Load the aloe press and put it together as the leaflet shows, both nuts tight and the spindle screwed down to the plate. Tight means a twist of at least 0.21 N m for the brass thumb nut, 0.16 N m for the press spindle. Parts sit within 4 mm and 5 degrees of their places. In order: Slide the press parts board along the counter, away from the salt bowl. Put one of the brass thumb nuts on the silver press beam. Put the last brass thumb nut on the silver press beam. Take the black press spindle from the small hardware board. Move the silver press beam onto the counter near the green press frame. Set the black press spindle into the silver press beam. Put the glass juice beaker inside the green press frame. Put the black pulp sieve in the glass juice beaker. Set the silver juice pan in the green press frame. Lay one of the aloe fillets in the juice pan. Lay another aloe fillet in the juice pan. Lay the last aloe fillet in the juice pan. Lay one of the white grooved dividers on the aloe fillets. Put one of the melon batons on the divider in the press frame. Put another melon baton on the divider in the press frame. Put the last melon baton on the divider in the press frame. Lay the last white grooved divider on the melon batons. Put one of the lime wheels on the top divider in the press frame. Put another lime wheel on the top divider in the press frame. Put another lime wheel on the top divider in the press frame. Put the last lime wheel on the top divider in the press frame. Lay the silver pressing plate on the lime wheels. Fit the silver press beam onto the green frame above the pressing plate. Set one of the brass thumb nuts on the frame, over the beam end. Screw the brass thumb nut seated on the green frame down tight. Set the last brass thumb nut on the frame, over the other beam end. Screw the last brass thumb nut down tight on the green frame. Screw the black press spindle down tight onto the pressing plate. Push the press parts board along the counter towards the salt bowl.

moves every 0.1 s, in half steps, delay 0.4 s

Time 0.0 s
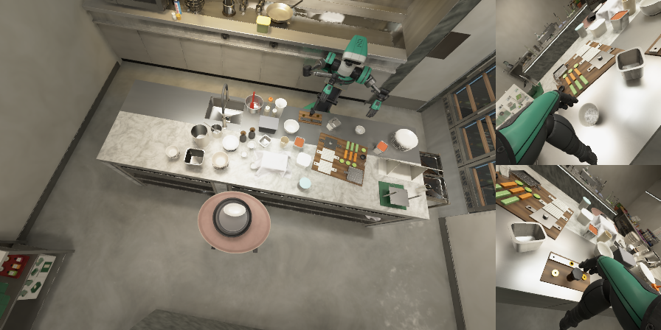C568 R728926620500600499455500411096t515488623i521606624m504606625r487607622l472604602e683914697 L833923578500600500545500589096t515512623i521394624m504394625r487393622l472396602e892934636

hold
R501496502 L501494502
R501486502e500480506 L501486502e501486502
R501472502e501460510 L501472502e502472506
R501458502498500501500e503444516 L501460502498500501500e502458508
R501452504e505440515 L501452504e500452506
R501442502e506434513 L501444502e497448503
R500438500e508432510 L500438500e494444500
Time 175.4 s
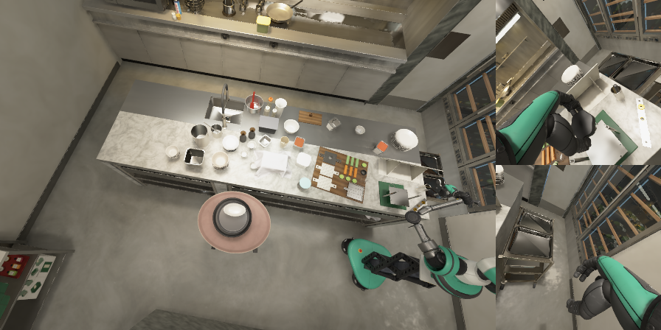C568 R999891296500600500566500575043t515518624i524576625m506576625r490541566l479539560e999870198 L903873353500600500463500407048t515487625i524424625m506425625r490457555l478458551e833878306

L537610491500504498500
L529614492e491552487
L529612492
L529612492500502500500
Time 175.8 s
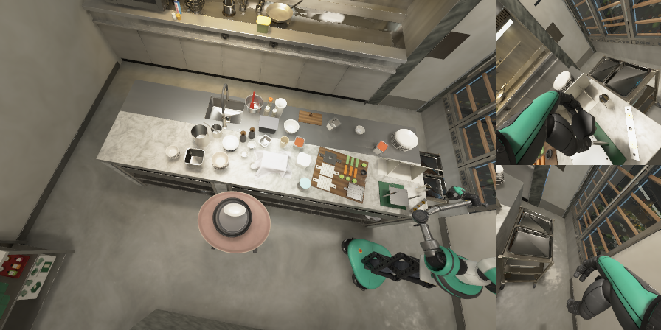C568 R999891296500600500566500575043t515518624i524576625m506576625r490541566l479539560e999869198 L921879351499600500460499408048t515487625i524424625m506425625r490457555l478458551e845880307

L531612493e508558479
L529604494500502500500
L525592494500502498500
L518570496
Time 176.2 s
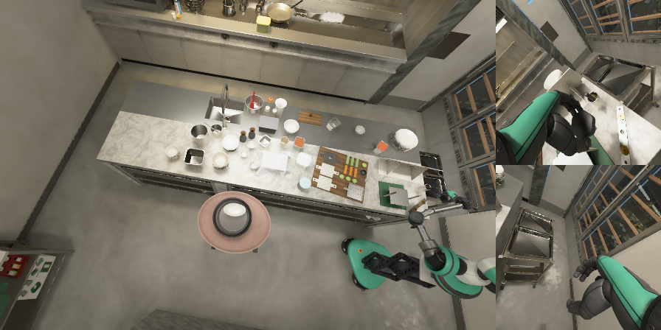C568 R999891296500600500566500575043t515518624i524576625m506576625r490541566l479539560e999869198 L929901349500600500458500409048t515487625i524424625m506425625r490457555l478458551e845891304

L512550495502502500500
L506524497
hold
L500498500
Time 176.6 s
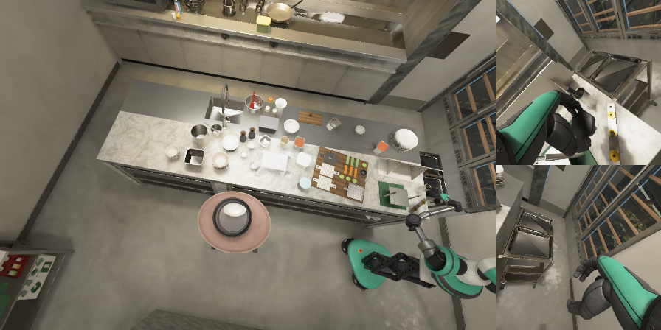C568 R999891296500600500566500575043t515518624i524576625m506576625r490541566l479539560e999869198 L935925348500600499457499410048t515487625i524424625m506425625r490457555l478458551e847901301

hold
hold
hold
L496516498500500498500
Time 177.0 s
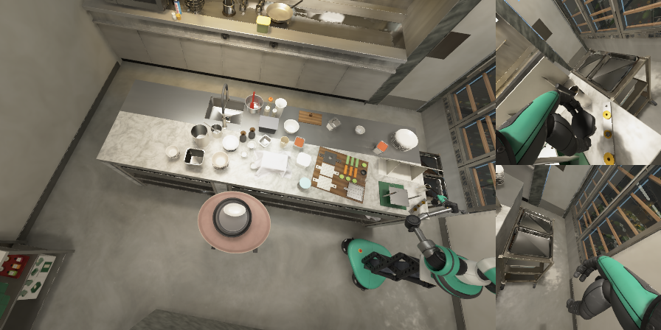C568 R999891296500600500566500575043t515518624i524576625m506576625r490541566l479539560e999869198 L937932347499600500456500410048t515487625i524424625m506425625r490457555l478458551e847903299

L492534495
L492554495498500498500i499512498m499510498
L494560500
L496556500
L498540500
L500520500
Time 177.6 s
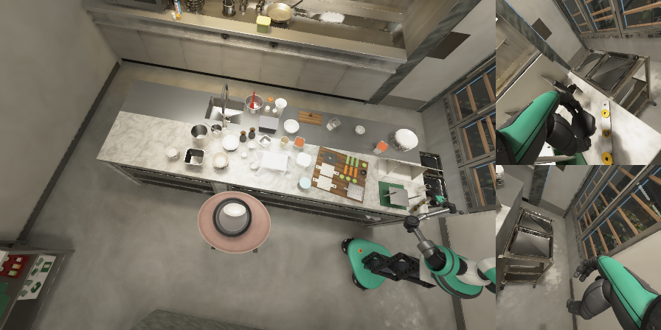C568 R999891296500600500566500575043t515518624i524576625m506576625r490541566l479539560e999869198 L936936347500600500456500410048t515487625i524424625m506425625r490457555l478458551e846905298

hold
hold
L500498498
hold
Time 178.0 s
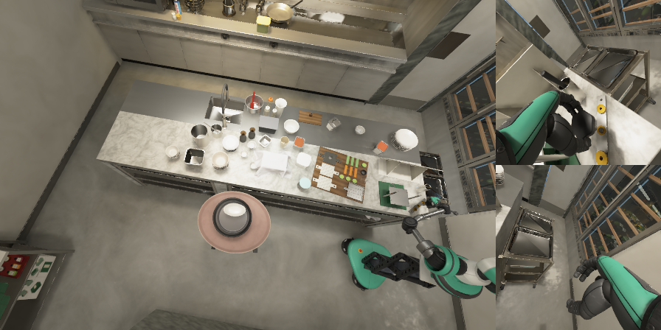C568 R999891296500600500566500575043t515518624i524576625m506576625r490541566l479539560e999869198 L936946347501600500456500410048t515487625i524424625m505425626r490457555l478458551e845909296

hold
L500516500500500502500
L502532502
L502544502500500502500
L500540502
L500534498
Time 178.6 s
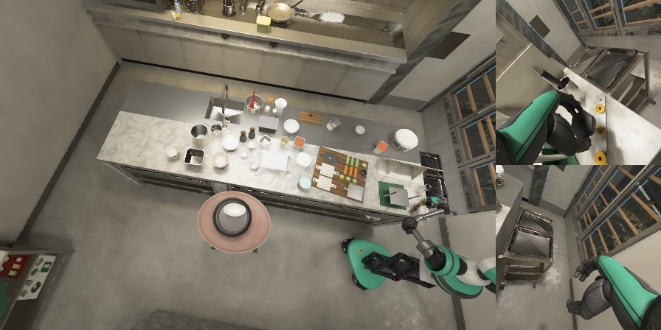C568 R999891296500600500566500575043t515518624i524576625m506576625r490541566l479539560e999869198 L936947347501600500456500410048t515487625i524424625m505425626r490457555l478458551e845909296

L500526498
L500520498e500500500
L500516500
L498510500500500502500
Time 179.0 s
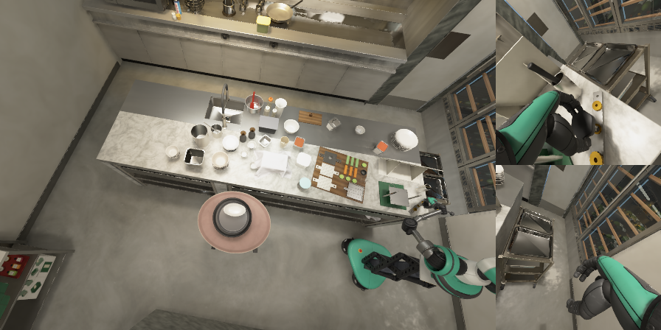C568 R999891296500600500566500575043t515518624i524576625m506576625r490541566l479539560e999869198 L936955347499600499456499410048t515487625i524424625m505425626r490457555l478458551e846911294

hold
hold
hold
hold
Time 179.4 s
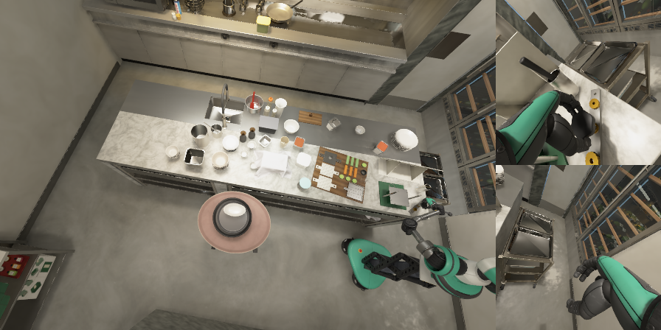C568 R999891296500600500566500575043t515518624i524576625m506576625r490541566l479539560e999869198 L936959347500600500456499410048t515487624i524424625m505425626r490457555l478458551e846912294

Lt501489499i499506499m500506499
Lt500501500i500501500m500501500
Li500499500m500499500
Lt500502500i500499500m500499500
Lt500502500i500498500m500498500
Lt500503500i500498500m500498500
Lt500506500i500492500m500490499r500502504l500501503
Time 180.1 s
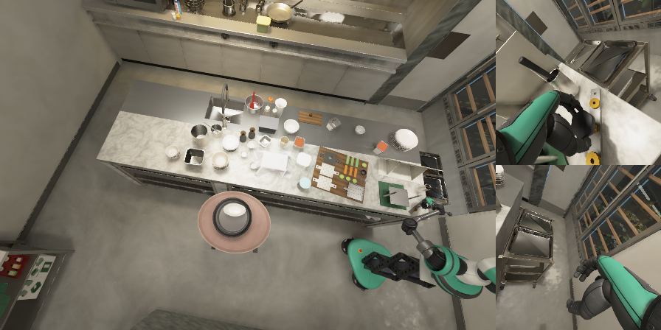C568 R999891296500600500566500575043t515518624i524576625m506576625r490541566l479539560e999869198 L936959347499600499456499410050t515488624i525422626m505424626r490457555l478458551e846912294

Lt500503500i499493500m501489499
Li499496500m501494499r500502507l501502506
Lm501500500
Ll500500503
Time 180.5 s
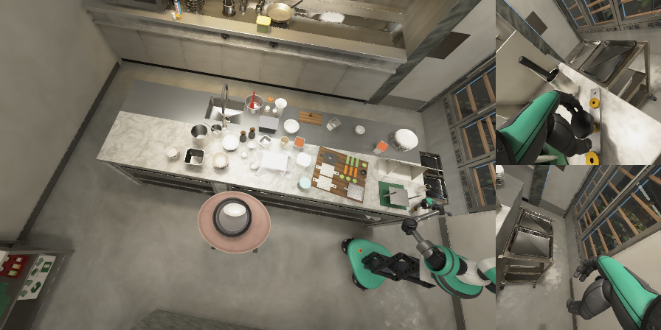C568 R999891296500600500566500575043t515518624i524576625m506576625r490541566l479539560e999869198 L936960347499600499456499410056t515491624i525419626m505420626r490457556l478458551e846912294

Lr500500502l500500502
Lr500500502
hold
Lr500500502l501500501
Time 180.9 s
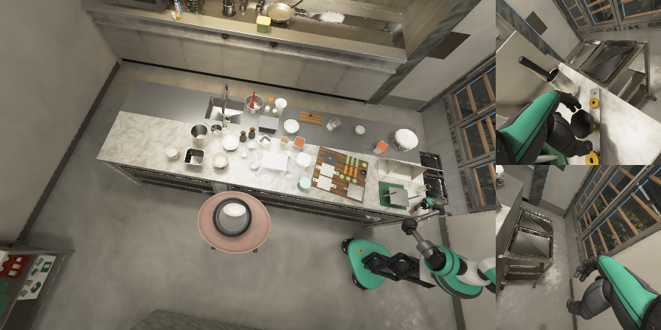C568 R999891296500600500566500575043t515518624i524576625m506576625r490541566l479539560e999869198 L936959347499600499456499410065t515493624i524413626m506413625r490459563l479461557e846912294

L500500500
Ll500500501
hold
L502500502
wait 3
L498480500
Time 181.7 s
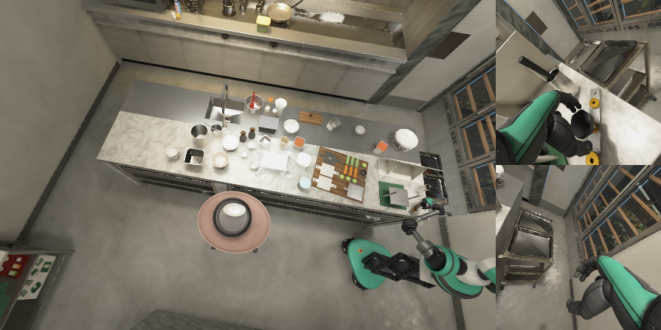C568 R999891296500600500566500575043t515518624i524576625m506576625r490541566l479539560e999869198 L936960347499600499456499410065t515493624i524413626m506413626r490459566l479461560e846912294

L498458500t500502500i500497500m500497500
L496430502
L492414501
L484398505500498500500
L475392506
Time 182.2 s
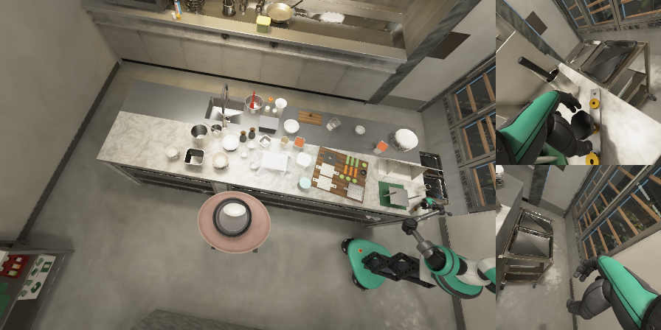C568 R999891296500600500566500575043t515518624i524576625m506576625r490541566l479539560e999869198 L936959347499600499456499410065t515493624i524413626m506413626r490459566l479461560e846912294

L469388507500496500500e484460523
L469388507e486456523
L467390507498496500500e490456521
L469388507498496500500e494454520
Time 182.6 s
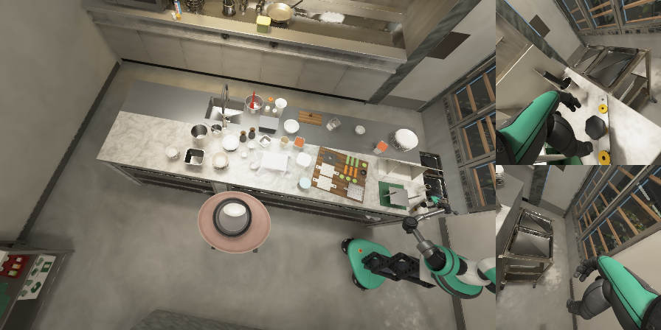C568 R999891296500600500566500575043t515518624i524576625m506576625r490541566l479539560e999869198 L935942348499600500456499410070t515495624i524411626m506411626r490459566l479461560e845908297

L469390507e496452520
L469390509500496502500
L463392511
L455398514500496500500
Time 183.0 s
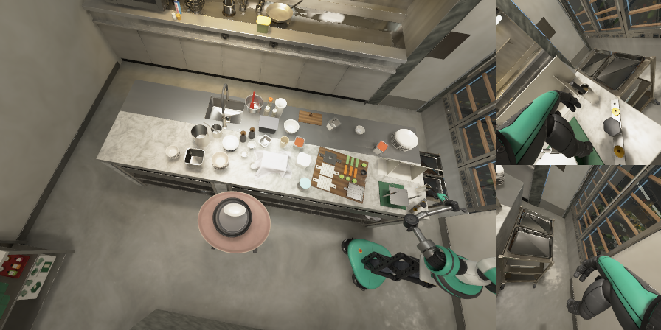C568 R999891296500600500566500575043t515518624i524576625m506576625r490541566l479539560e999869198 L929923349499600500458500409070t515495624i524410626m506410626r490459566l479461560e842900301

L434424525500492500500
L415456535500488500500
L404494542500488500500
L402524544500488500500
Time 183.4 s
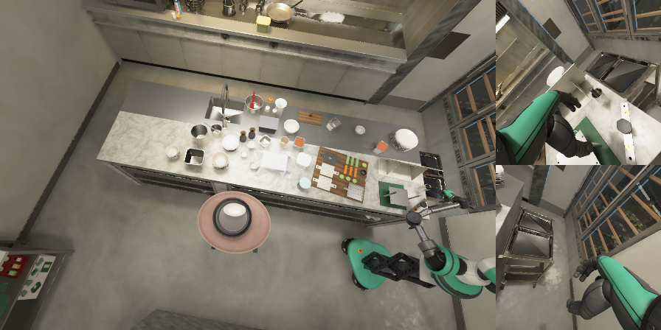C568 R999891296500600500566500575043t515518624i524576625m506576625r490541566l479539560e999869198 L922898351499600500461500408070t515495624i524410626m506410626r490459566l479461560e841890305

L402546542500488500500
L403550538500488500500e426520474
L401550534500490500500e424516470
L399550528500490500500e427514466
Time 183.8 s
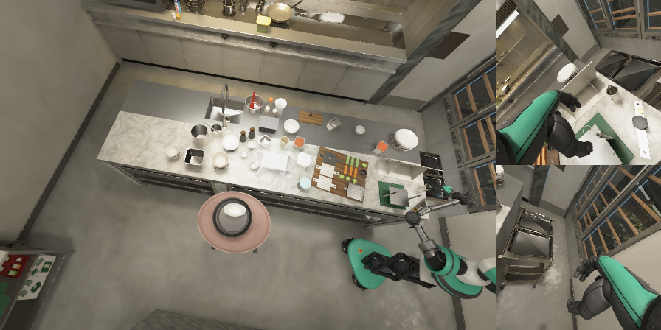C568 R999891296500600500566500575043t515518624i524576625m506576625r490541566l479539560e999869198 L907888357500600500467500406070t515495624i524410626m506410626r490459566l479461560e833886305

L400550522500490500500e429514462
L398548518500488500500
L396548515500488500500
L395546513500488500500
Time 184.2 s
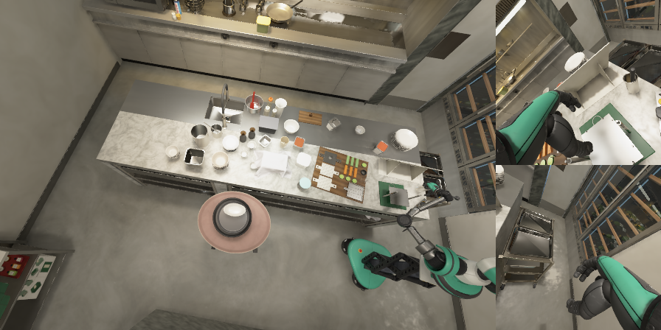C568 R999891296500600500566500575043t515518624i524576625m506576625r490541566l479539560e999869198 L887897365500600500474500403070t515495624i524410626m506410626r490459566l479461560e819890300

L391538509500488500500
L392526501500488500500
L396514495500490500500
L408504490500490500500
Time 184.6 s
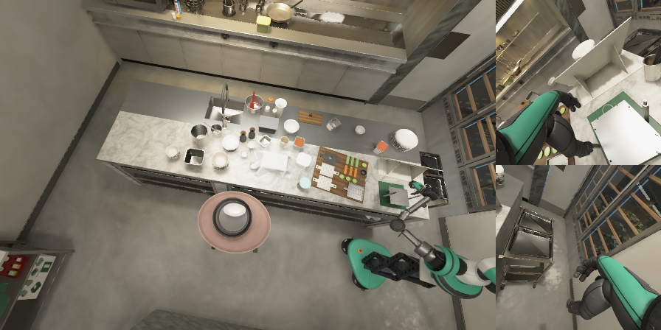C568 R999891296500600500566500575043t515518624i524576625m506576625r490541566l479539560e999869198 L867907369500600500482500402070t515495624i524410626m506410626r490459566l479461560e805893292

L429500490500492500500
L452500492
L476500498500498500500
hold
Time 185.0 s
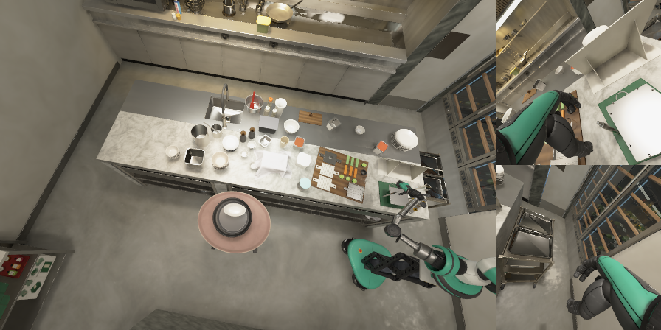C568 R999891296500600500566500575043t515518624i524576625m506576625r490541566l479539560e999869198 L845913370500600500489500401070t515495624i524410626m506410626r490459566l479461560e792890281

L500500500
hold
hold
hold
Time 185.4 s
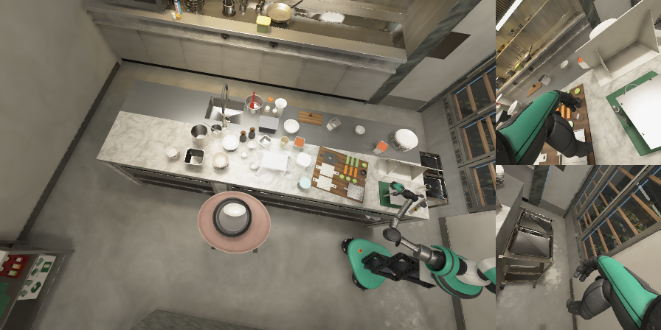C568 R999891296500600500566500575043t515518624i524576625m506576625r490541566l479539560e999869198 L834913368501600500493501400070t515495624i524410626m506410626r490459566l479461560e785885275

L500498500
B501506498
B503516494
B505528490
B507538487
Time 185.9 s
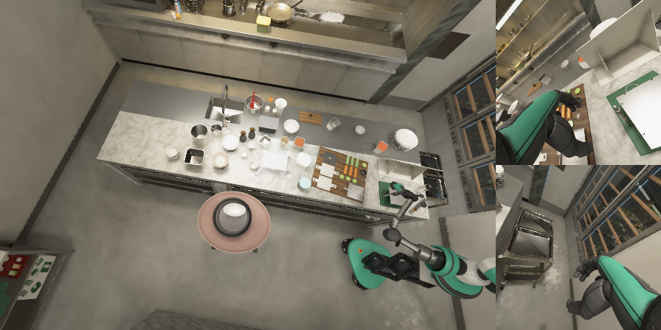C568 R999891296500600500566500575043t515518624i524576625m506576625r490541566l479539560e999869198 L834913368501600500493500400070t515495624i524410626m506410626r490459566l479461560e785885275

B509548484
B511555481
B512559479
B512560478
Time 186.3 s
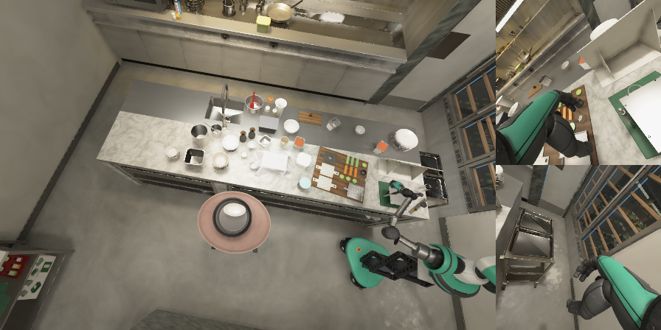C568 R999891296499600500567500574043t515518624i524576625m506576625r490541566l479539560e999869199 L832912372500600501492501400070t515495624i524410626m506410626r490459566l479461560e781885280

B512560478
B511557480
B510551482
B508543485
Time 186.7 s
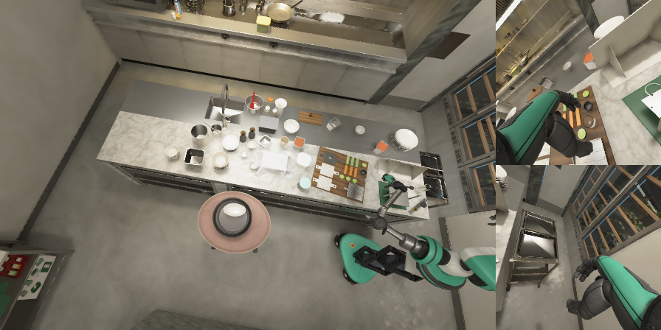C568 R996891302500600500571500570043t515518624i524576625m506576625r490541566l479539560e998869204 L819913387501600500486500401070t515495624i524410626m506410626r490459566l479461560e766885296

B507533488
B504522492
hold
hold
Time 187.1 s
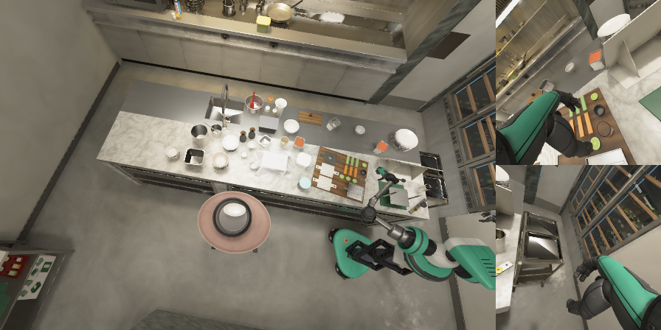C568 R981891308500600500575500566043t515518624i524576625m506576625r490541566l479539560e977869210 L809913403501600500481500402070t515495624i524410626m506410626r490459566l479461560e751885315

hold
hold
hold
hold
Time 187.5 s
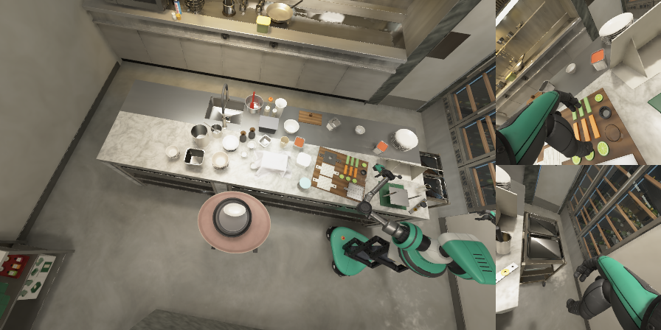C568 R976891310500600499576500565043t515518624i524576625m506576625r490541566l479539560e968869212 L806914408501600500479500402070t515495624i524410626m506410626r490459566l479461560e745885323

hold
hold
hold
L504514498
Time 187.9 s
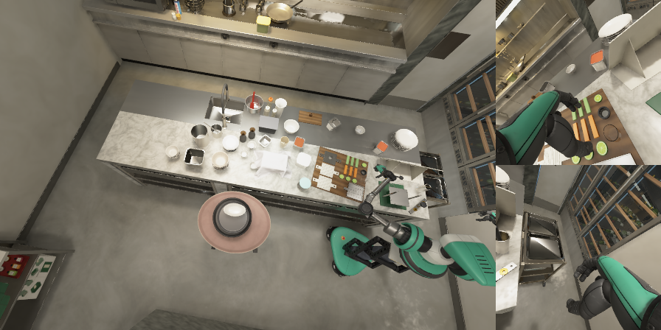C568 R978891309500600500576500565043t515518624i524576625m506576625r490541566l479539560e968869212 L807913407501600500479501402070t515495624i524410626m506410626r490459566l479461560e745885323

L502534500
L502558502
L502574502
L506588500
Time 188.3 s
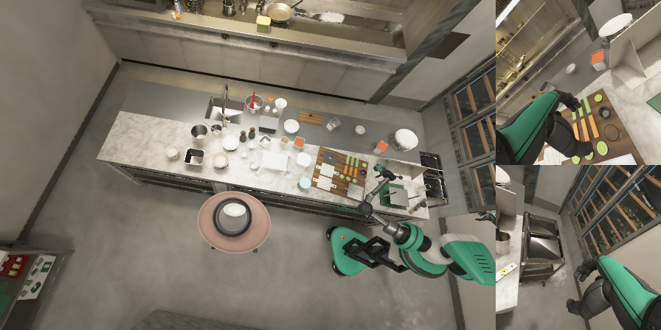C568 R977891310500600500576500565043t515518624i524576625m506576625r490541566l479539560e968869212 L807913408501600500479501402070t515495624i524410626m506410626r490459566l479461560e745885323

L506594500500498502500
L506596500
L506594500
L504586498
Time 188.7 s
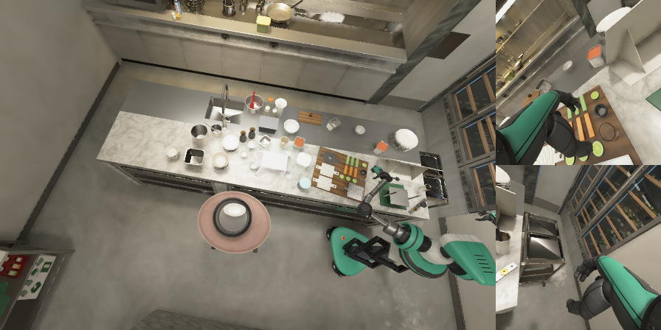C568 R977891310500600500576500565043t515518624i524576625m506576625r490541566l479539560e968869212 L807923408501600500479500402070t515495624i524410626m506410626r490459566l479461560e745887322

L502574498
L498556500
L500540500
L500518500
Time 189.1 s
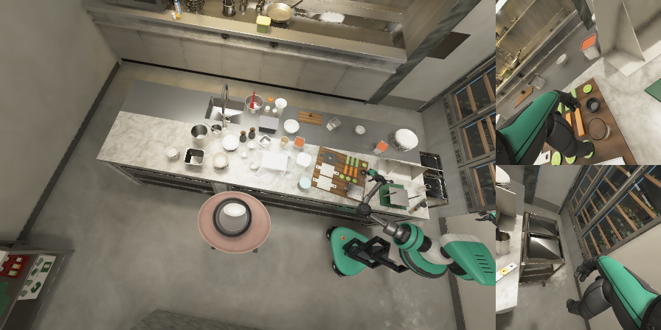C568 R977891309500600500576500565043t515518624i524576625m506576625r490541566l479539560e968869212 L809944408500600500480500402070t515495624i524410626m506410626r490459566l479461560e746893321

hold
hold
L500500500
hold
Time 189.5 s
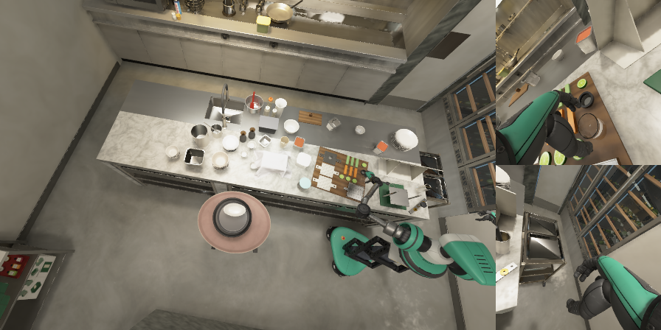C568 R977891310500600500576500565043t515518624i524576625m506576625r490541566l479539560e968869212 L809955408500600500480500402070t515495624i524410626m506410626r490459566l479461560e748898320

hold
L498510500
L498520500
L498528500
L498526500500502500500
L498524500
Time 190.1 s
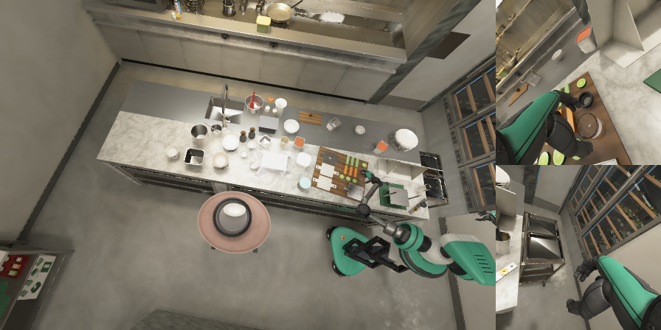C568 R977891310500600500576500565043t515518624i524576625m506576625r490541566l479539560e968869212 L809955408500600500480500402070t515495624i524410626m506410626r490459566l479461560e748898320

L500522500
L502514498
hold
hold
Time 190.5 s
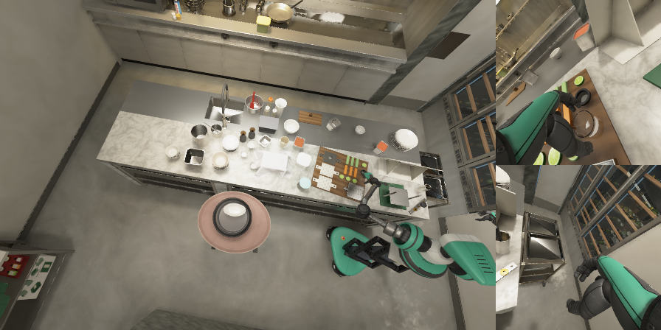C568 R977891310500600500576500565043t515518624i524576625m506576625r490541566l479539560e968869212 L808960408500600500480500402070t515495624i524410626m506410626r490459566l479461560e749900320

Lt500498500i500502500m500503500
Lt500495500i500504500m500505500
Lm500505500
Lt500496500i500504500m500505500
Lt500496500i500504500m500505500
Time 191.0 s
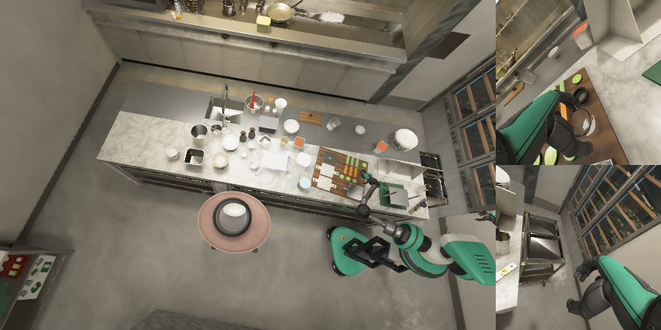C568 R977891310500600500576500565043t515518624i524576625m506576625r490541566l479539560e968869212 L809963408500600500479500402070t515495624i524410626m506411626r490459566l479461560e749901320

Lt500496500i500504500m500505500
Lt500496500i500504500m500505500
Lt500496500i500505500m500506500
Lt500496500i500505500m500506500
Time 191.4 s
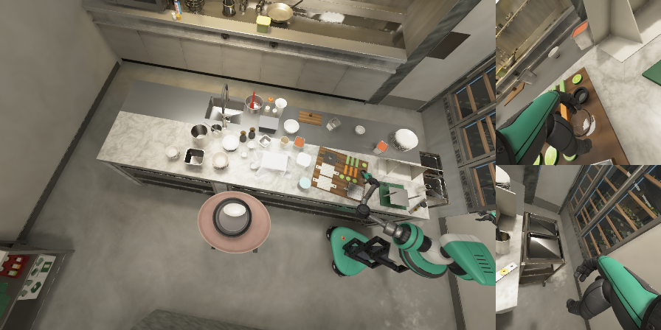C568 R977891310500600500576500565043t515518624i524576625m506576625r490541566l479539560e968869212 L808963408500600500479500402059t515490624i524415626m506417626r490459566l479461560e749901320

Lt500501500i500505500m500500499
Lt500497500i500501500m500502499
Lt501489498i500503499m500505498r500500498l500500498
Lt501482497i499506499m500509498r500500497l501500497
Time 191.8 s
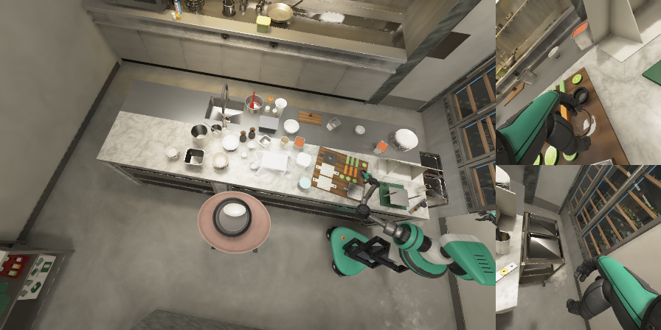C568 R977891310500600500576500565043t515518624i524576625m506576625r490541566l479539560e968869212 L808963408500600500479500402050t515486625i524420626m506422626r490459566l479461560e749901320

Lt501482497i499508499m500509498
Lt501482498i499509499m500511498r500500497l501499497
Lr499500497
Ll500500498
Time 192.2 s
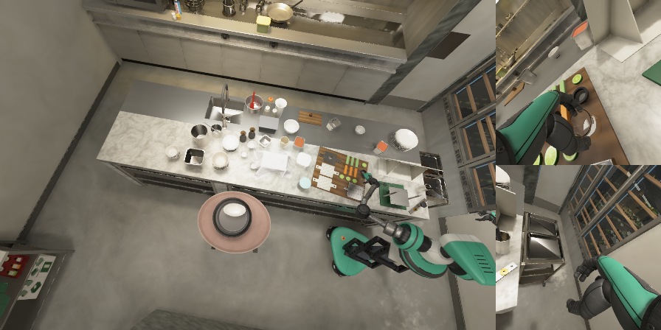C568 R977891310500600500576500565043t515518624i524576625m506576625r490541566l479539560e968869212 L808963408500600500479500402048t515485624i524422625m506423625r490459565l478461559e749901320

Lt501482497r500500497l500500498
hold
Lr500499497l500499498
L500490500
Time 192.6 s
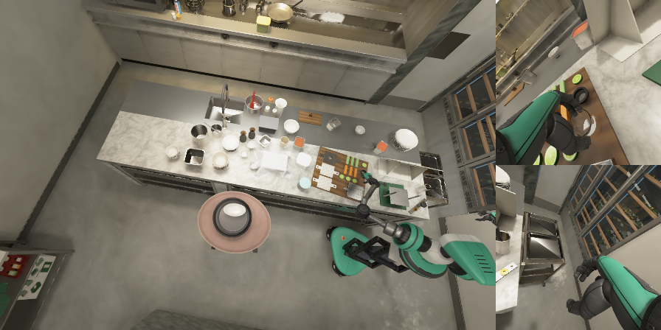C568 R977891310500600500576500565043t515518624i524576625m506576625r490541566l479539560e968869212 L808963408500600500479500402047t515485625i524423625m506424625r490460561l479460555e749901320

L500472500
L502444502r500499498l500499498
L506420502
L516402501500504498500
L530396498498510498500
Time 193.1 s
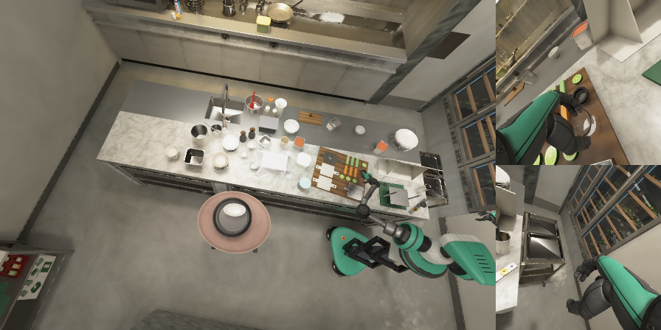C568 R977891310500600500576500565043t515518624i524576625m506576625r490541566l479539560e968869212 L808963408500600500479500402047t515485625i524423625m507424626r490459558l479459553e749901320

L538392500500514500500e509476521
L544394499500516500500
L546396499500516500500
L552396497498516500500
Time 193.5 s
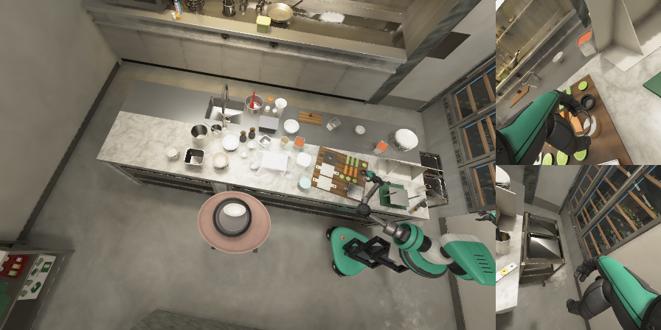C568 R977891310500600500576500565043t515518624i524576625m506576625r490541566l479539560e968869212 L809951408500600500479500402047t515485625i524423625m507424626r490458556l478458551e747896321

L558400494500518500500
L566406494500522500500
L574414491500528500500
L582418491500532500500
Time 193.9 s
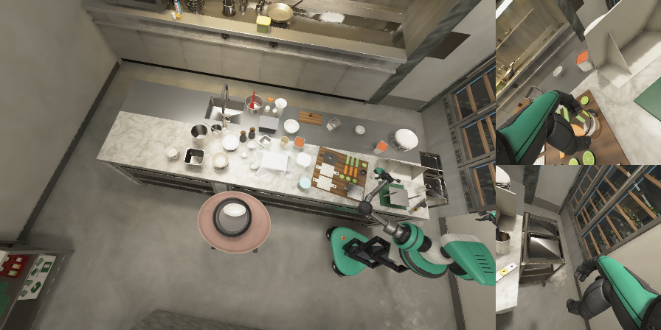C568 R977891310500600500576500565043t515518624i524576625m506576625r490541566l479539560e968869212 L818928408500600500468500405047t515485625i524423625m507424626r490458556l478458551e750893325

L587426488500532500500
L593436486500532500500
L599448484500536498500
L605462481500540498500
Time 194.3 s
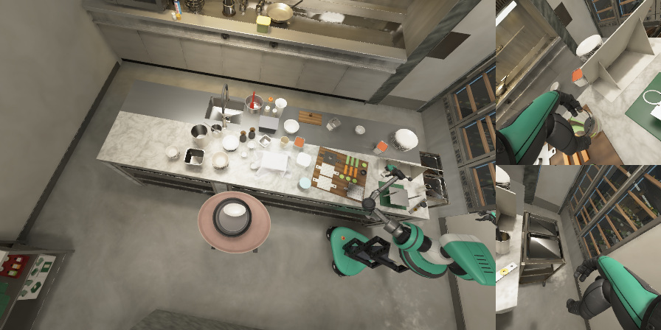C568 R977891310500600500576500565043t515518624i524576625m506576625r490541566l479539560e968869212 L831909406500600500454500411047t515485625i524423625m507424626r490458556l478458551e760892333

L609474479500544500500
L611484475500544500500
L605490475500542498500
L597494476500540498500
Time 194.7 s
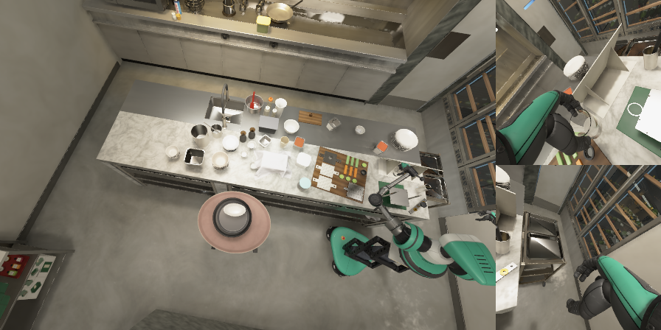C568 R977891310500600500576500565043t515518624i524576625m506576625r490541566l479539560e968869212 L849896404500600500435500424047t515485625i524423625m507424626r490458556l478458551e775889341

L577496479502532498500t500482497m500510498r499499500
L557496482502524498500
L533498490500514500500
L514498495500508500500
